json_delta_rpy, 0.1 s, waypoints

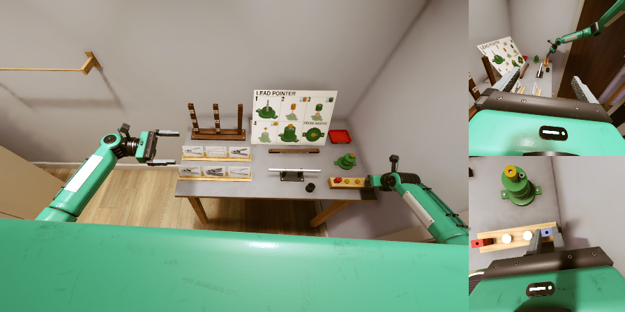R 563 -620 82, 49 -11 -86, 3 -99 14, 23. L 522 246 329, 8 -99 -7, -100 -8 -6, 110. Base. Camera 125 3 911, 54 3 -84, 6 -100 0

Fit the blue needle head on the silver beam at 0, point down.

{"right": {"position": {"x": 0.2, "y": 1.4, "z": 16.5}, "rotation": {"roll": 0.0, "pitch": -0.3, "yaw": 0.0}, "grip": 0.00}, "left": {"position": {"x": -0.1, "y": 0.3, "z": 0.6}, "rotation": {"roll": 0.0, "pitch": -0.1, "yaw": 0.0}}, "base": {"forward": 0.2, "left": 0.4, "turn_left": 0.0}}
